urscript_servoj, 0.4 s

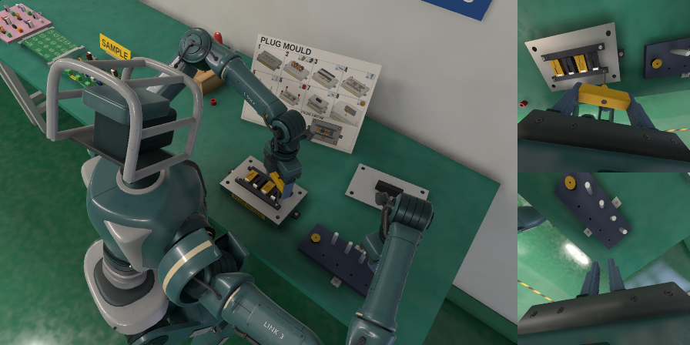R joints 130 76 -108 105 -75 109 -46, 380 -401 183, -1 0 -100, 97 -24 0, 16. L joints 127 -1 -105 91 -48 78 74, 340 -83 157, -6 1 -100, -13 -99 0, 75. Torso joints 260. Base. Camera -48 -517 944, 37 49 -79, 82 -57 2
servoj([2.2706, 1.3188, -1.8798, 1.8242, -1.3084, 1.8946, -0.8057]) # right
rq_move(218) # right
servoj([2.2251, -0.0176, -1.8302, 1.5868, -0.8404, 1.3663, 1.2920]) # left
rq_move(80) # left
set_torso([0.260])
set_base([0.000, 0.000, 0.0000])

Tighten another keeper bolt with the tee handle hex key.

servoj([2.2690, 1.3154, -1.8805, 1.8177, -1.3080, 1.8944, -0.8091]) # right
servoj([2.1473, -0.0107, -1.7778, 1.5985, -0.9346, 1.4106, 0.9179]) # left
rq_move(102) # left
set_torso([0.259])
